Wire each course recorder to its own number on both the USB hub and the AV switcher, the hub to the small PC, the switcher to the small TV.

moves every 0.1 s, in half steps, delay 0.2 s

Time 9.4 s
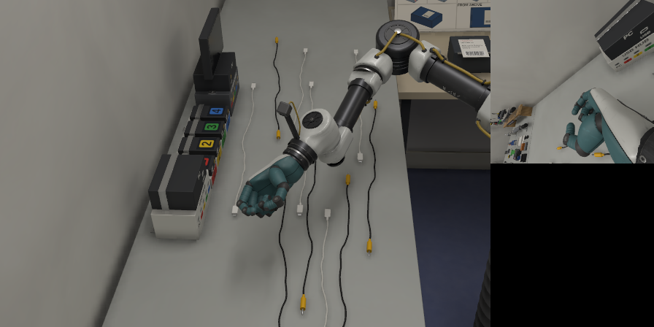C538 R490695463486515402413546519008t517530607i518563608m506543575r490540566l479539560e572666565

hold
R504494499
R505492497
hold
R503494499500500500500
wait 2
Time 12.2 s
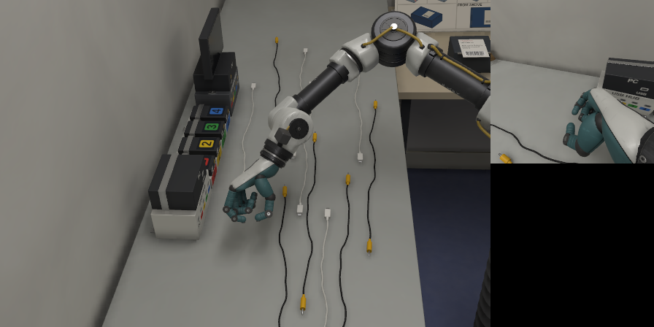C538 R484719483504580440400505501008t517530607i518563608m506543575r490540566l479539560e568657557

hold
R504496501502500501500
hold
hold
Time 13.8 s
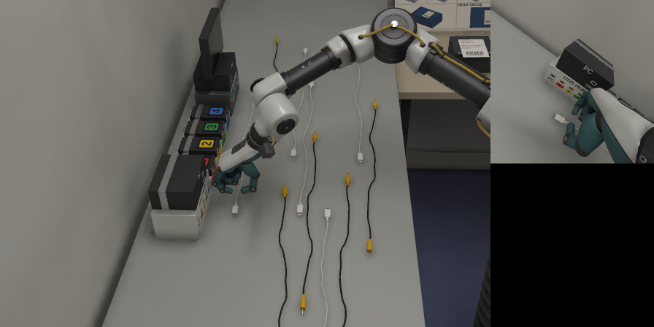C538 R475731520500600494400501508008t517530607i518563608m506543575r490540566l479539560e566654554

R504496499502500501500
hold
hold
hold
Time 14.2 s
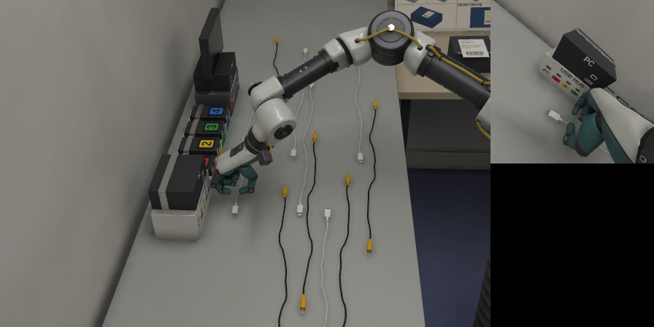C538 R474733522499600498400500508008t517530607i518563608m506543575r490540566l479539560e566654553

R504512493
R504526487501498498500
R505534485
R503528490
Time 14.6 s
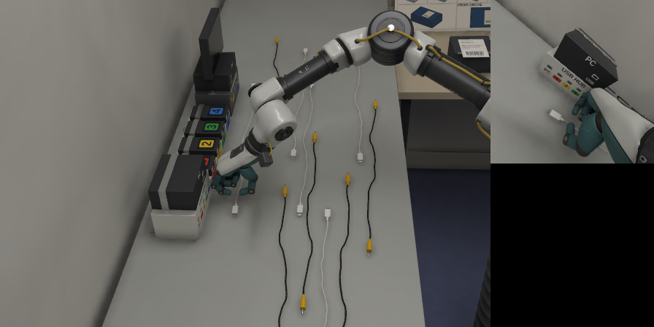C538 R474736521500600498400500508008t517530607i518563608m506543575r490540566l479539560e565654551

R503516497
R504504499
hold
hold
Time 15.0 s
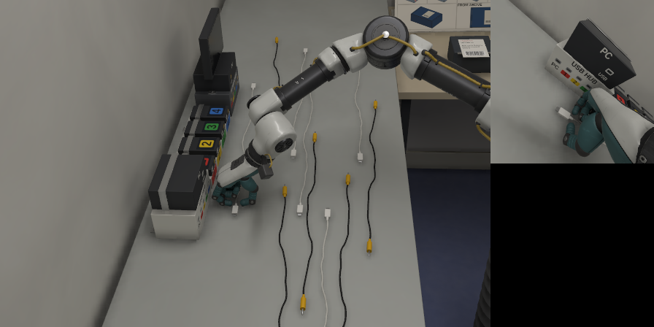C538 R474740520500600498400501508008t517530607i518563608m506543575r490540566l479539560e563655549

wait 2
R504498499
hold
R504500499
hold
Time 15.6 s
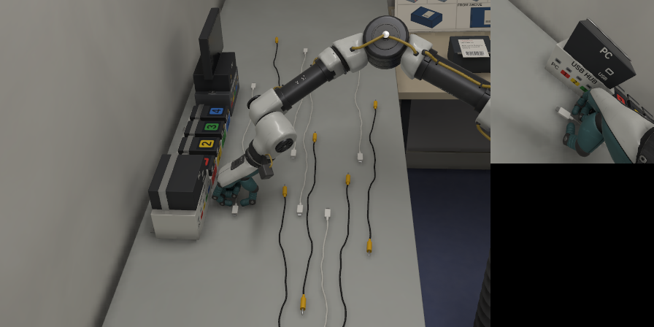C538 R474740520500600498400501508008t517530607i518563608m506543575r490540566l479539560e563655549

R504500499
hold
Ri499501501
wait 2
Rt500505500i500496501
hold
Ri500495500
Ri501495500
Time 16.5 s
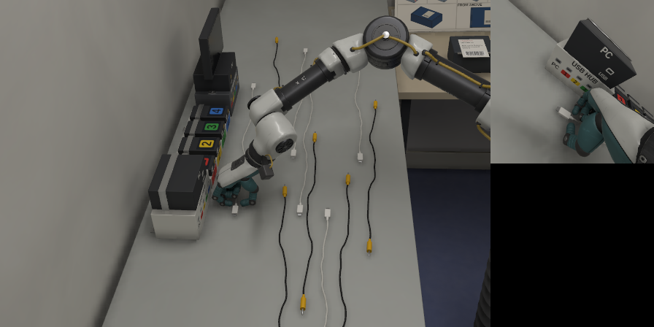C538 R474740520500600498400500508003t517534607i518561608m506543575r490540566l479539560e563655549

Rt500501500i500495500
Rt500498500i500496501
Rt500496500i500496501
Ri500496500
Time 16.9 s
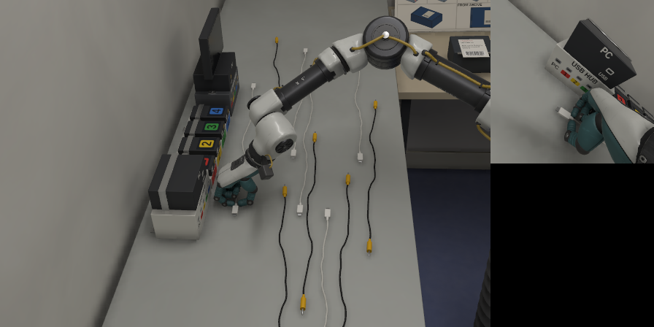C538 R474740520500600498400500508000t517536607i519556607m506543574r490540566l479539560e563655549

R504500499t501504498i501497498m500500499r500500499l500500499
Rt501510496i501495496m500500497r500500497l501500497
Rt502513494i502493495m500500497
Rt501508497i501495498m500500497r500500497l501501497
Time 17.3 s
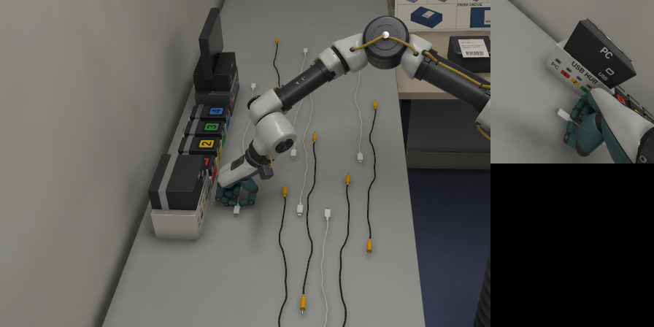C538 R474740520500600498400500508000t517535606i519552606m506543574r490540566l478539559e562655549

Rt500504499i499497499m500500497r500500497l500500498
Rt500503499i497499500m500500497r500500497l500500498
Ri499497499m500500497r500501498l500501499
Rt502504499l500501499
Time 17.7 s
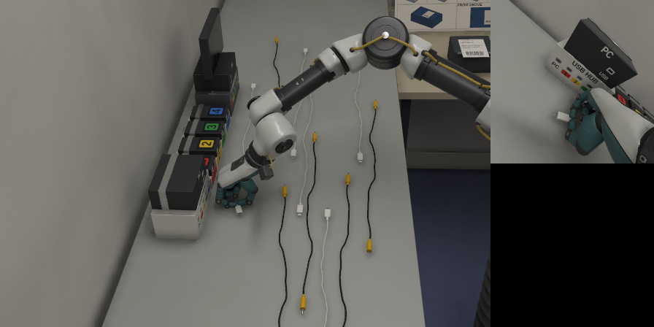C538 R474740520500600498400500508000t517537605i520552607m506543570r490540562l479539555e562655549

R504498501t502505498i501496498
R504496499t502506498i501495498
R504492499t501507497m500500501l500500501
R506486500i501494497r499500501
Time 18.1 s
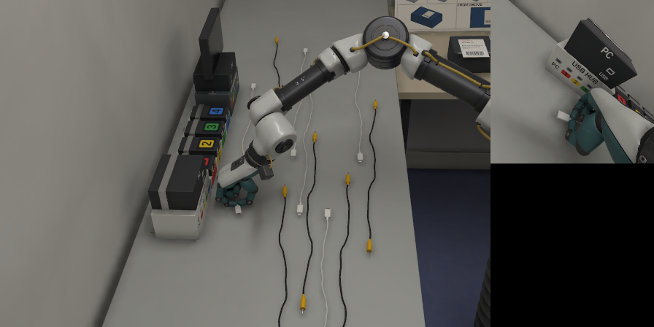C538 R474740520500600498400500507000t517537606i519552607m507543567r491541560l479540554e563655549

R518484502500504500500t501508496i501493496
R533482502500510500500t502509496i502492496
R541480509500524500500t502510495i502492495m500501499r500501499l501500499
R541478515502538501500i502491495m500501498r500501498
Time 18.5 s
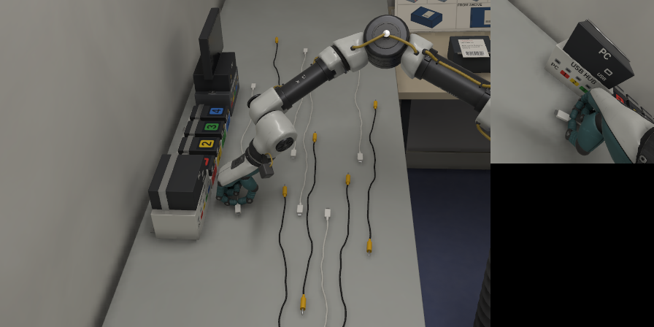C538 R477739520500600498401501510000t517538606i519552607m507543568r490541561l478540555e565654552

R537478522503550499500t502511494i502490494l500500498
R531480527503558499500t502512493
R528480530503562499500i502489493
R523480533504564499500t502513492l501500500
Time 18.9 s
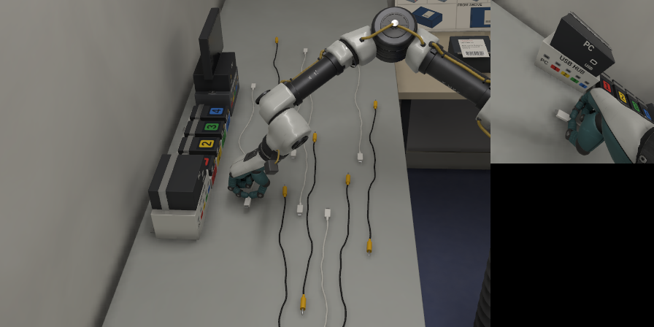C538 R483735523500600499406501535000t517538606i519552608m507544566r490542559l478541554e567651553

R521482532503562497500t503514492i503488492m500500501l501500501
R519484533503562497500i502487492
R517486533503562497500t503515491i503487491
R515484532503564497500t503516491i503486491m500500499
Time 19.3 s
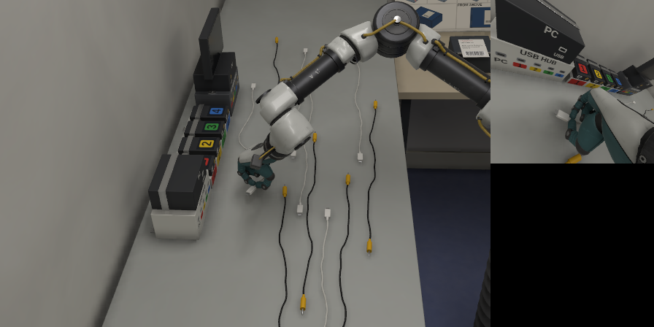C538 R487732530501600500430500571000t517538606i519552608m507544567r490542559l479540554e566647547

R513486531501564496500m500500498r500501498l500501498
R512486533501562496500m500500497
R510488533501560496500i503486490r500501497
R510490533501560498500t503516490m500501498l500500499
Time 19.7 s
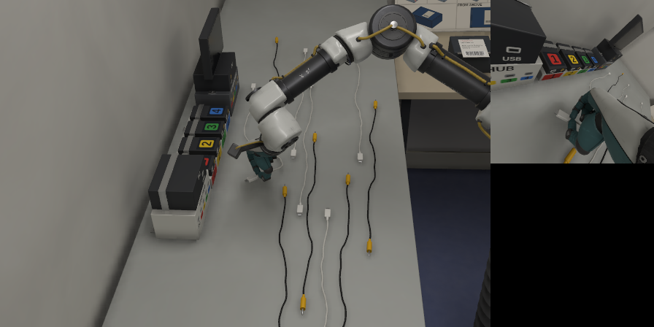C538 R490730536503600500467501594000t517538607i519552608m507544566r490542558l478541553e562646541

R508494528501552498500
R507498523501542498500
R505498512501522498500
hold
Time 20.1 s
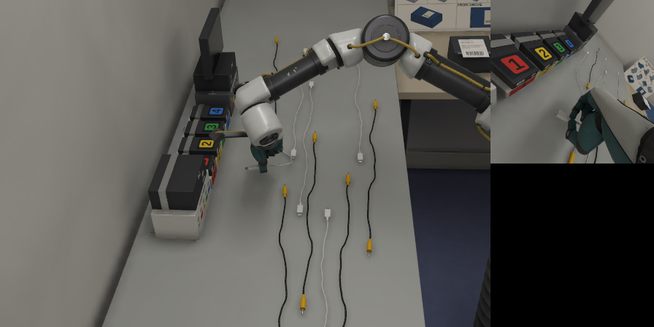C538 R491730543505600499508500600000t517538607i519552608m507545563r490543556l478541551e558649537

hold
hold
R504496499
B503501500
B511505500
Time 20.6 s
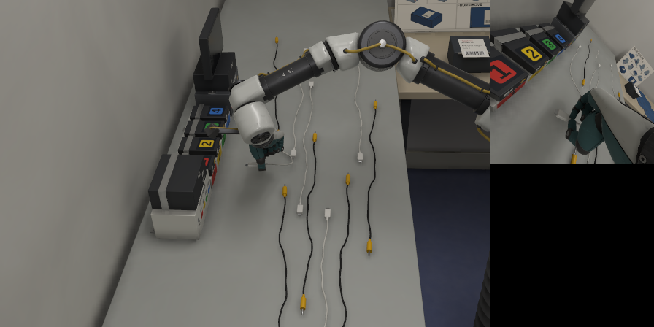C538 R491730544505600499512500599000t517538607i519552608m507545563r490543556l478541551e558650536

B522510501
B532515501
B537517502
B537517502
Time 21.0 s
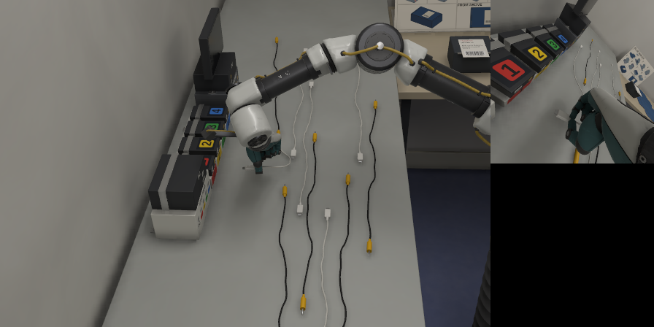C538 R487729537505600499511501599000t517538607i519552608m507545563r490543556l478541551e553649529

B531514502
B522509501
B510504500
hold
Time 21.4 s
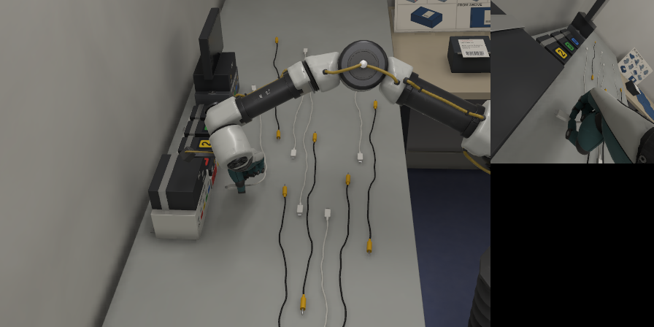C538 R478730522506600500511500599000t517538607i519552608m507545563r490543556l478541551e545650517

hold
hold
hold
hold
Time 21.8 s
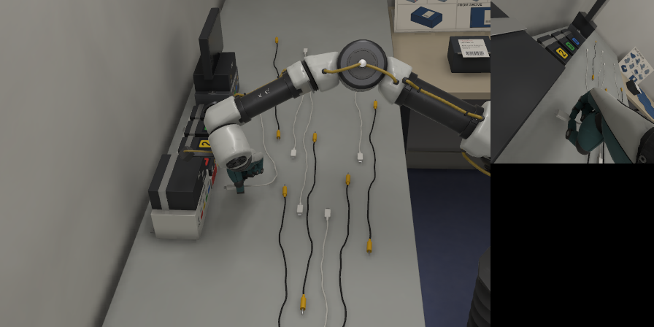C538 R479730524505600499511501599000t517538607i519552608m507545563r490543556l478541551e545650516

hold
hold
hold
hold
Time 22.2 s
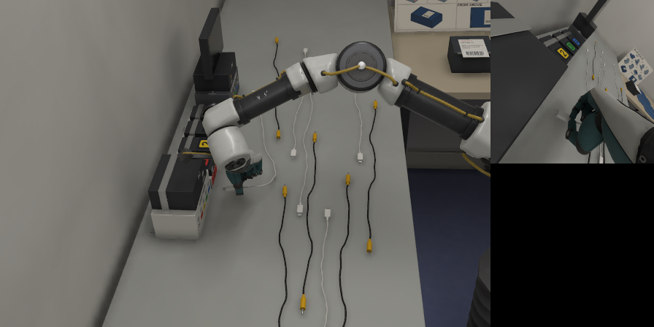C538 R478730523505600499511500599000t517538607i519552608m507545563r490543556l478541551e545650516

hold
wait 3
R490494505503506499500
R476492509505514497500
R469492511507518498500
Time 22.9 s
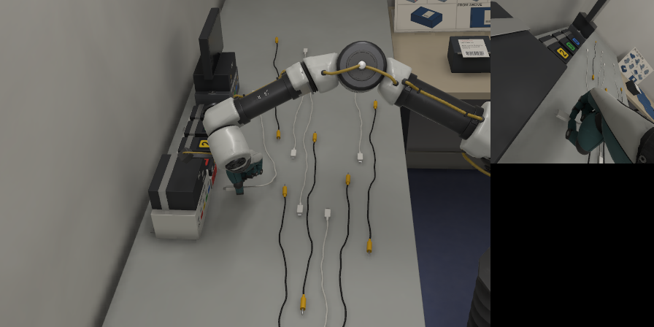C538 R478730523506600499512500599000t517538607i519552608m507545563r490543556l478541551e544650515

R472494508507516498500
R479494506504510499500
R487494502
R496494501
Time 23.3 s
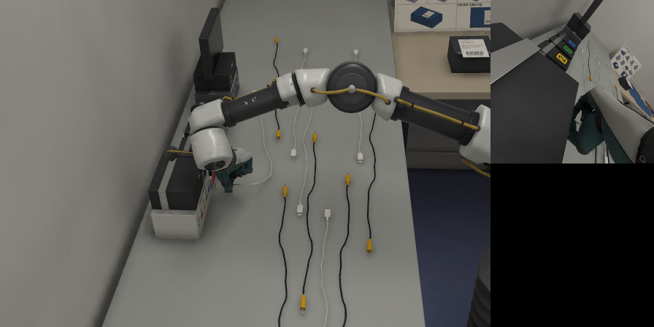C538 R471729525508600503523495597000t517538607i519552608m507545563r490543556l478541551e538657507

hold
hold
R502496501
R499496502
R497496501
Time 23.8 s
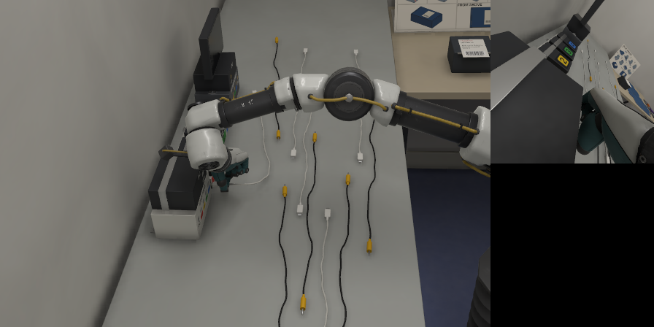C538 R470729526508600503523495597000t517538607i519552608m507545563r490543556l478541551e538658506

R497496501
hold
R500496500499500502500
R498496499t504519487i504483487
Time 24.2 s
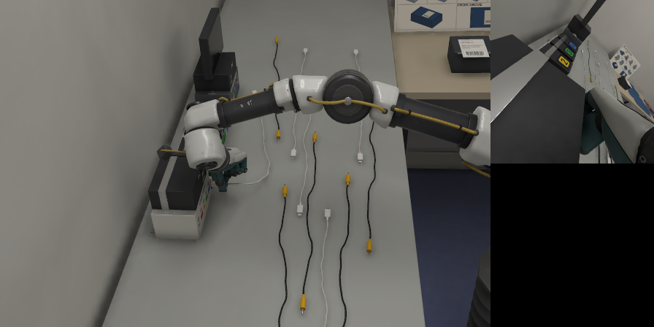C538 R469729526508600503523495597000t517538607i519552608m507545563r490543556l478541551e537659505

R497496501t504522485i504481485
R497496501t504524482i505479482
Rt505526480i506476479
Rt506529476i507474475
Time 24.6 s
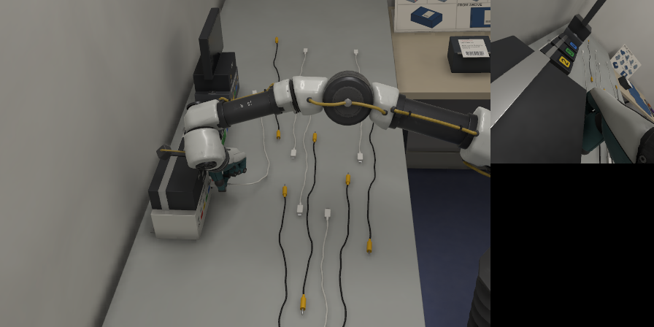C538 R469729526507600503523496597000t517539607i519552608m507545563r490543556l478541551e537660505

Rt506530475i507473474
hold
R498496499t507529474i508472473
R494494500
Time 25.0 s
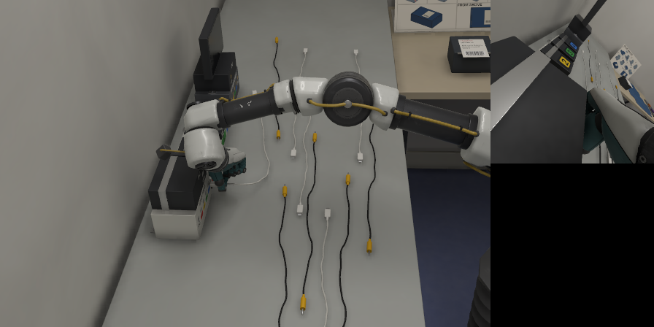C538 R469729526507600503523496597000t516540607i519553609m507545563r490543556l478541551e537660505

R492494499
R492494499
R490494499
hold
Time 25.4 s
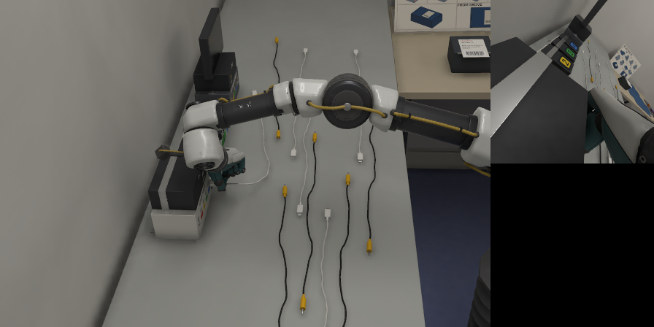C538 R468729526508600503523496597000t516541607i519553609m507545563r490543556l478541551e536661504

R490494499
R490494499
R487494500
hold
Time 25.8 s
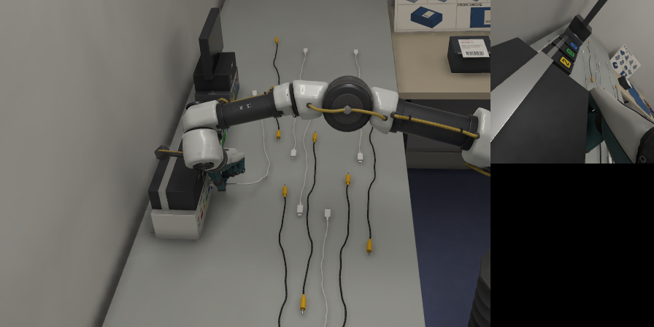C538 R468729526508600503523495597000t515541607i519554609m507545563r490543556l478541551e536662503

hold
hold
R494494498
hold
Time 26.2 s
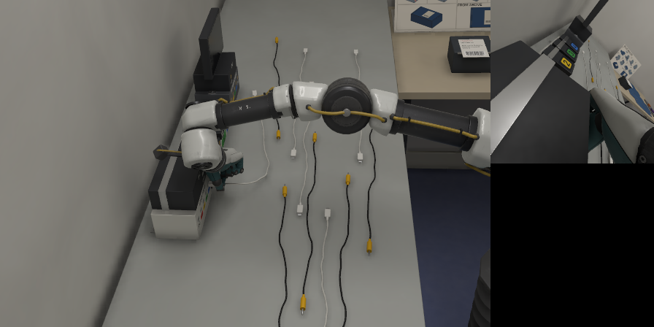C538 R467729526508600503523496597000t515541607i519554609m507545563r490543556l478541551e536663503

hold
R503496499
R503494499t508528475i508471473
R504494499t506521483i506478481m500500502r500499502l500500501
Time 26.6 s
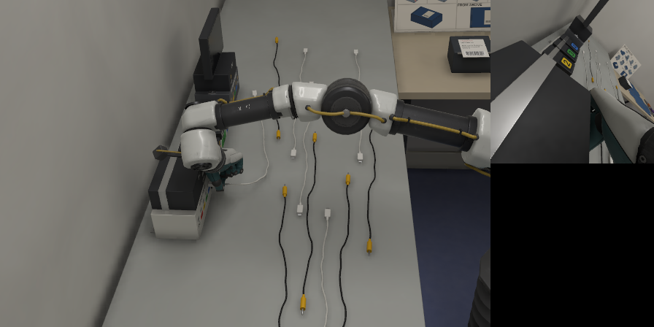C538 R467729526507600503523496597000t515541607i519554609m507545563r490543556l478541551e536662503

R505494497t503504494i502494493m500500504r500497504l501498503
R507494498t502492500i499508498m500499506r500498508l501498505
Rt502489501i499510499m499498508r500499507
Rt502489503i498510501m499499507
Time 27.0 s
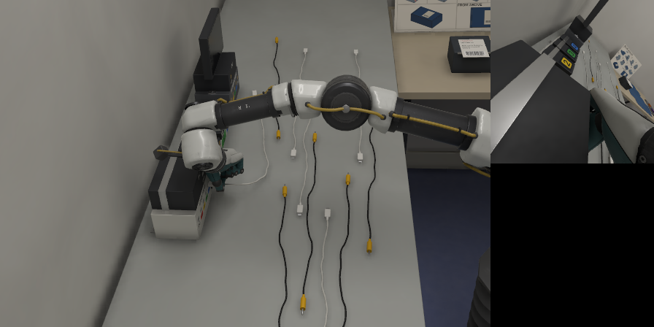C538 R467729526507600503523496597000t516540606i519554608m507545566r490541559l478540553e536661504

R509494499t500495500i499504501m500499504r500500502l500500502
Rt500500499m500500502
R508492501i500499500r500500501l500500502
R508484501
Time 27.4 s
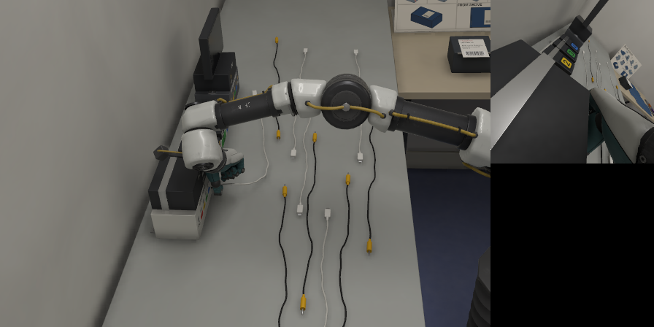C538 R468729525507600503523496597008t518530607i518564608m506543574r490540565l478539557e537660504

R511474499l501500502
R522456497
R530448497
R526458498
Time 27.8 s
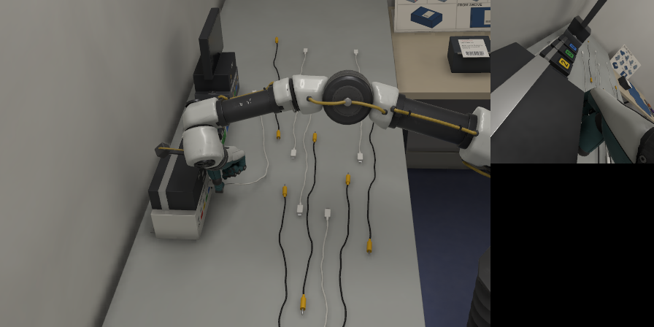C538 R469726525507600503523496597007t518531606i518563608m506543574r490540566l479539559e538656506

hold
hold
hold
hold
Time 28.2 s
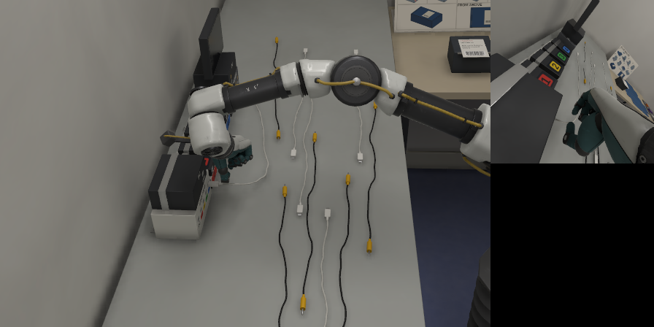C538 R472720525507600503523496597007t518531606i518563608m506543574r490540566l479539560e541652508

B499498496
B495492486
R504496501 B489483472
B483475458
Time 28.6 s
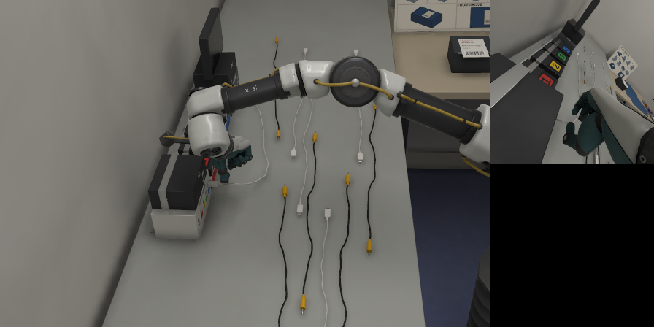C538 R473720528507600503524495597007t518531606i518563608m506543574r490540566l479539560e541652511

B479469448
B477467445
B478468447
B481472454
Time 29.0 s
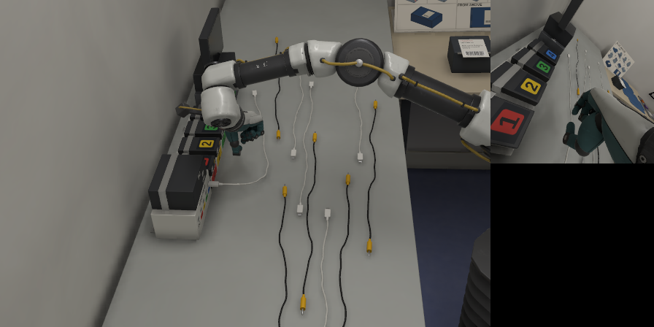C538 R483720562507600502535496593007t518531606i518563608m506543574r490540566l479539560e551652540

B486479464
B492488478
B497494489
B497492487
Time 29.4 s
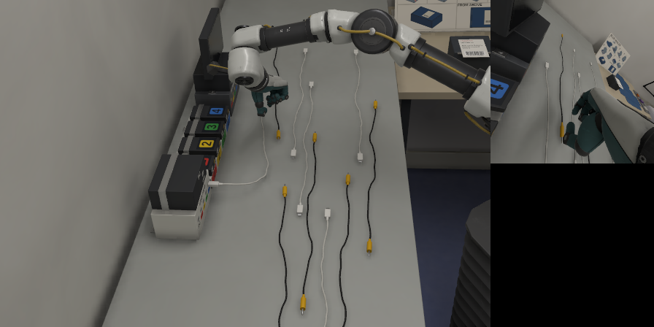C538 R498720594507600501546496589007t518531606i518563608m506543574r490540566l479539560e560652560

B494482473
B491472457
B488465447
B487462443
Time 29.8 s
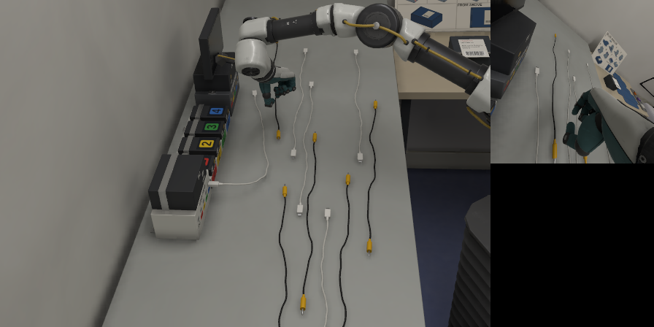C538 R504719606508600501551495586007t518531606i518563608m506543574r490540566l479539560e566652574

B487463444
B489468451
B491476462
B495486477
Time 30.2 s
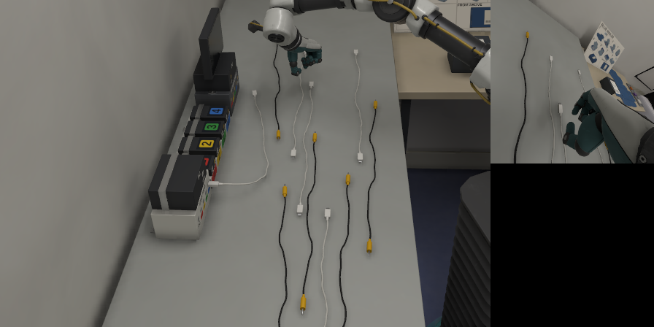C538 R527721647507600499564496576007t518531606i518563608m506543574r490540566l479539560e582652602

hold
hold
hold
hold
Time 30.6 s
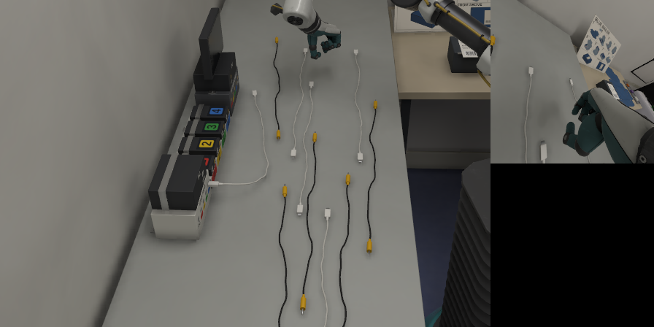C538 R537720658507600499569496573007t518531606i518563608m506543574r490540566l479539560e587652608

hold
hold
hold
hold
